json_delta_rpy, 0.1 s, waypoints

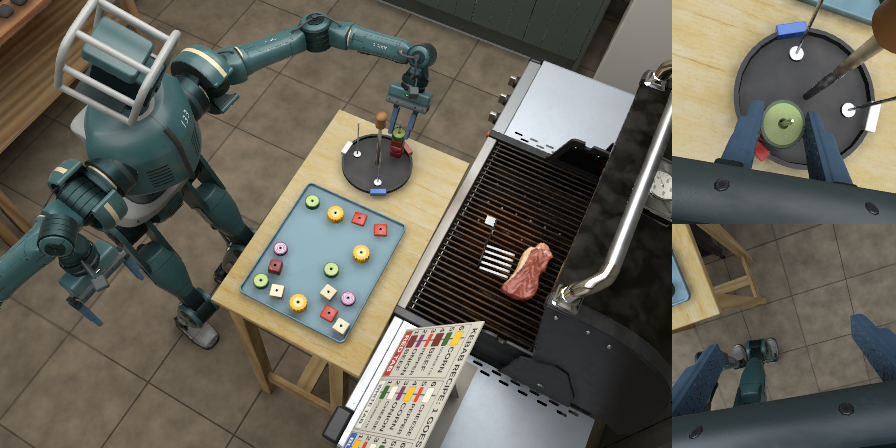R 304 -361 285, 29 -1 -96, 0 -100 1, 110. L 507 437 114, 9 -57 -82, -99 -17 0, 35. Base. Camera 943 -515 1453, -27 40 -87, 83 56 0

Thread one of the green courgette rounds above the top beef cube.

{"right": {"position": {"x": 0.0, "y": 0.7, "z": 0.5}}, "left": {"position": {"x": 0.2, "y": 0.9, "z": -5.3}, "rotation": {"roll": -0.1, "pitch": 0.1, "yaw": 0.7}, "grip": 0.27}, "base": {"forward": -0.3, "left": 0.0, "turn_left": 0.0}}
